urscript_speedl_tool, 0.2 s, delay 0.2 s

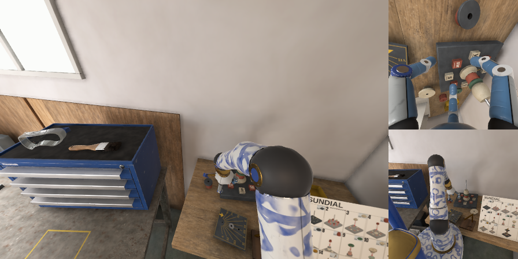R 169 649 484, 21 93 29, 51 -36 78, 75, tips 0 -46 146, 39 23 146, -39 22 146. Base. Camera 771, 0 53 85, 100 0 0

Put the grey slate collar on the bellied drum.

speedl(in_tool([0.194, -0.068, 0.045, 0.02, -0.17, 0.50]), a=5)
rq_move(119)
set_thumb([0.000, 0.000, 0.000])
set_index([0.000, 0.000, 0.000])
set_middle([0.000, 0.000, 0.000])
set_base([0.000, 0.000, 0.00])
